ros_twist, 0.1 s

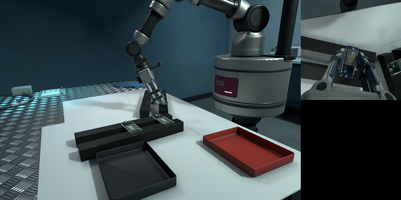R 449 -133 74, -36 19 -91, 47 88 0, 44. Camera 854 680 340, -39 -87 -29, -91 42 -4

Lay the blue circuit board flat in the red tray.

twist: {linear: {x: -0.001, y: 0.001, z: 0.122}, angular: {x: 0.00, y: 0.00, z: 0.00}}
gripper: {position: 0.038}
